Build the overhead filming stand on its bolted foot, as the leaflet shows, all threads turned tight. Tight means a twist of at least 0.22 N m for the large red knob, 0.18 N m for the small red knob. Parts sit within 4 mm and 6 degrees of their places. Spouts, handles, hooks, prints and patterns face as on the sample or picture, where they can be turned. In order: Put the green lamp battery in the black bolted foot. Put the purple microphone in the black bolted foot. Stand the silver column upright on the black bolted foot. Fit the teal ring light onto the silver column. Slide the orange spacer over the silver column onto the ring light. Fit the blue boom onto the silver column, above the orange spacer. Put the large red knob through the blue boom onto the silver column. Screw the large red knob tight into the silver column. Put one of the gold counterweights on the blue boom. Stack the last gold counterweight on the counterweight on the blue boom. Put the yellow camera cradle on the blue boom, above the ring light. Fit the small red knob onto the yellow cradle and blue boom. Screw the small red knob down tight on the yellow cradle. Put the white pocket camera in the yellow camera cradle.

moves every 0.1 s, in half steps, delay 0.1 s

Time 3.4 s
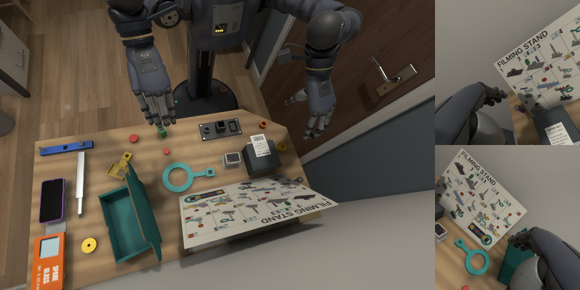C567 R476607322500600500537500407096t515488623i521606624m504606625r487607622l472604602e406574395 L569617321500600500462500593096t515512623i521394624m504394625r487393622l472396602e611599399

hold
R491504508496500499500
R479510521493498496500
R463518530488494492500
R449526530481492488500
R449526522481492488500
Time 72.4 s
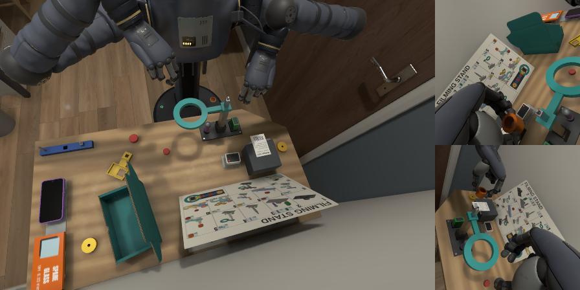C567 R473612346499600500581501441033t515523624i524571625m507571626r490540566l478539559e391611343 L531625345499600499526501597021t515474624i524436626m506439625r490457556l478458551e614599399

L460502500
L485514500
L497518501
L499512502
L500504500
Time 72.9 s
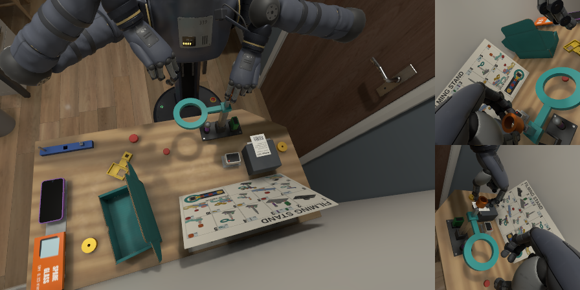C567 R474612346499600500581501441033t515523624i524571625m507571626r490540566l478539559e391611343 L524626345499600499526501597021t515474624i523436626m506439625r490457556l478458551e607595391

hold
hold
L500502500
L497504501
L497506503501500498500
L496506505499500497500
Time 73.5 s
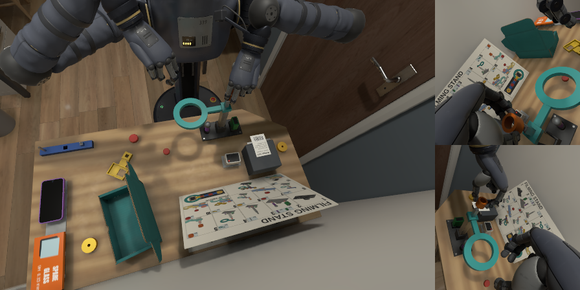C567 R473612346499600500581500441033t515523624i524571625m507571626r490540566l478539559e391611343 L523627345498600499526502597021t515474624i523436626m506439625r490457556l478458551e607595391

L494506505499500497500
L497508503
L500510500
L501510498
L500510500
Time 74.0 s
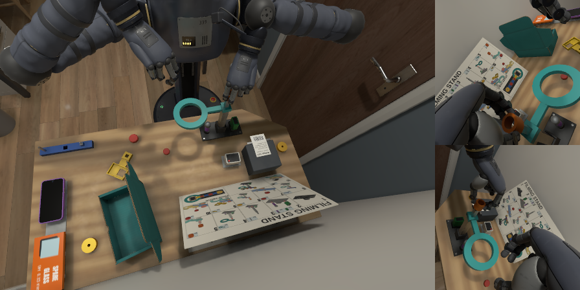C567 R473612346500600500581500441033t515523624i524571625m507571626r490540566l478539559e391611343 L523629346500600498526501597021t515474624i523436626m506439625r490457556l478458551e607595390

L499510502
L499510502
L500510500
L500510500
L500510500
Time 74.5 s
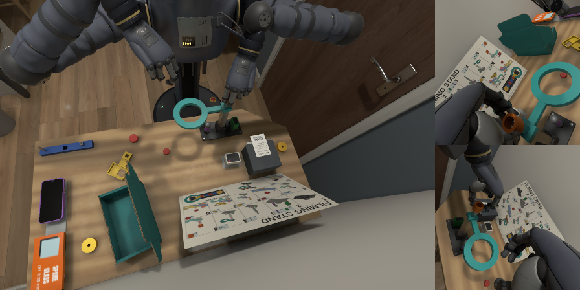C567 R473612346500600500581500441033t515523624i524571625m507571626r490540566l478539559e391611343 L523632346500600498526501597021t515474624i523436626m506439625r490457556l478458551e607597390

L500512500
L500512500
L500510500t500483496i499510497
L500510500
L502510501
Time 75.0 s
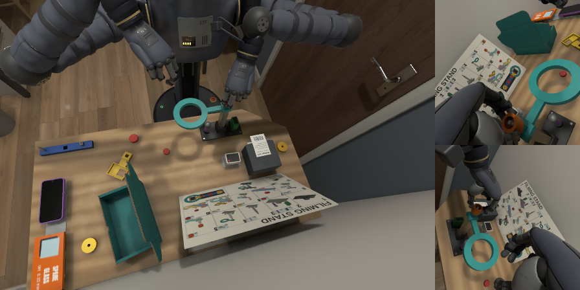C567 R473612346499600500581500441033t515523624i524571625m507571626r490540566l478539559e391611343 L523635346500600499526501597021t515474624i524437626m506439625r490457556l478458551e607598390

L502510501
L500510500
L500510500
L500510500
L500510500t502483495
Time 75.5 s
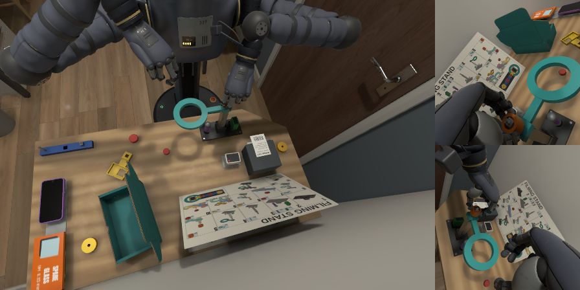C567 R473612346499600500581500441033t515523624i524571625m507571626r490540566l478539559e391611343 L523638346500600498526502597021t514474624i524437626m506439625r490457556l478458551e608600390

L500512500
L500512500
L500510500
L499510502e501498503
L499510502
